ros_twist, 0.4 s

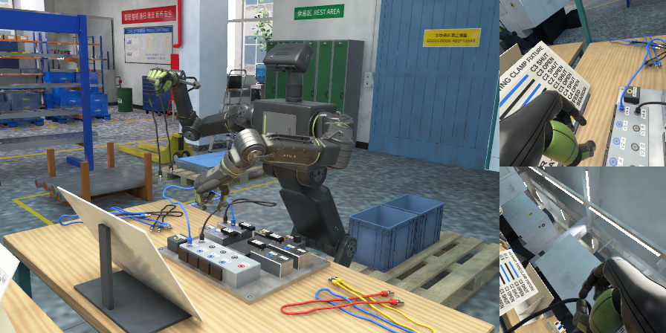R 429 -312 493, 73 30 -61, 44 48 76, 0, tips 17 34 107, 19 50 108, 7 45 63, -10 43 56, -22 42 51. L 605 219 230, -23 -19 -95, -64 77 1, 15, tips 15 -26 124, 15 -68 126, 6 -43 74, -10 -40 66, -21 -39 60. Base. Camera 1358 1113 612, -69 -69 -23, -71 70 3

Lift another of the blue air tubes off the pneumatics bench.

right_twist: {linear: {x: 0.000, y: 0.000, z: 0.000}, angular: {x: 0.00, y: 0.00, z: 0.00}}
right_gripper: {position: 0.000}
right_thumb: {thumb_x: 0.000, thumb_y: 0.000, thumb_z: 0.000}
right_index: {index_x: 0.000, index_y: 0.000, index_z: 0.000}
right_middle: {middle_x: 0.000, middle_y: 0.000, middle_z: 0.000}
right_ring: {ring_x: 0.000, ring_y: 0.000, ring_z: 0.000}
right_little: {little_x: 0.000, little_y: 0.000, little_z: 0.000}
left_twist: {linear: {x: 0.000, y: 0.000, z: 0.000}, angular: {x: 0.00, y: 0.00, z: 0.00}}
left_gripper: {position: 0.015}
left_thumb: {thumb_x: 0.000, thumb_y: 0.000, thumb_z: 0.000}
left_index: {index_x: 0.000, index_y: 0.000, index_z: 0.000}
left_middle: {middle_x: 0.000, middle_y: 0.000, middle_z: 0.000}
left_ring: {ring_x: 0.000, ring_y: 0.000, ring_z: 0.000}
left_little: {little_x: 0.000, little_y: 0.000, little_z: 0.000}
cmd_vel: {linear: {x: 0.000, y: 0.000}, angular: {z: 0.000}}
